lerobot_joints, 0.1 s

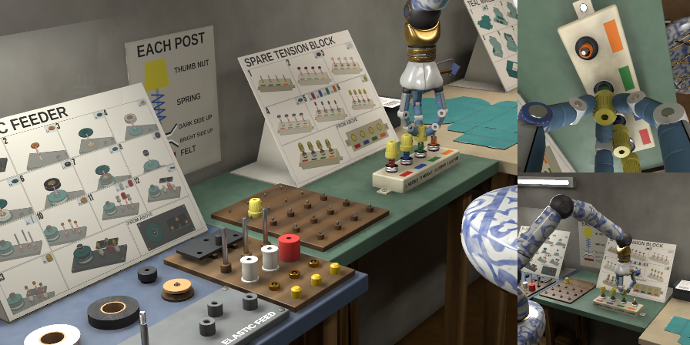R joints 42 40 -5 88 3 53 -164, 421 -372 96, -1 0 -100, -43 90 0, 18, tips 0 -17 146, 16 9 146, -14 9 146. Torso joints 520. Base. Camera -34 1266 582, 44 -84 -32, -89 -45 -4
{"j1.pos": 42.3, "j2.pos": 39.6, "j3.pos": -4.9, "j4.pos": 88.3, "j5.pos": 3.4, "j6.pos": 52.6, "j7.pos": -164.0, "grip.pos": 13, "thumb_x.pos": 0.0, "thumb_y.pos": -16.9, "thumb_z.pos": 145.8, "index_x.pos": 15.8, "index_y.pos": 8.9, "index_z.pos": 146.0, "middle_x.pos": -14.1, "middle_y.pos": 8.6, "middle_z.pos": 145.5, "t1.pos": 520.3, "forward.pos": 0.0, "left.pos": 0.0, "turn_left.pos": 0.0}

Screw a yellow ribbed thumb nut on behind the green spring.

{"j1.pos": 42.8, "j2.pos": 39.9, "j3.pos": -4.2, "j4.pos": 88.5, "j5.pos": 2.9, "j6.pos": 51.9, "j7.pos": -163.6, "grip.pos": 2, "thumb_x.pos": 0.0, "thumb_y.pos": -7.6, "thumb_z.pos": 141.9, "index_x.pos": 3.3, "index_y.pos": 1.4, "index_z.pos": 139.1, "middle_x.pos": -2.4, "middle_y.pos": 3.0, "middle_z.pos": 139.5, "t1.pos": 520.9, "forward.pos": -0.1, "left.pos": 0.0, "turn_left.pos": 0.0}
